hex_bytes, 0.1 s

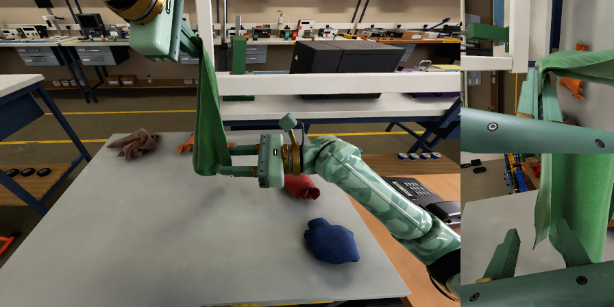R -5 271 296, -95 23 22, 18 -16 97, 45. L -68 62 381, 31 57 76, -14 82 -55, 2. Base. Head -3 40. Camera 1272, 0 64 76, 100 0 0

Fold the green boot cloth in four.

80780180D800800800980800800800800800800FFF800800800800800
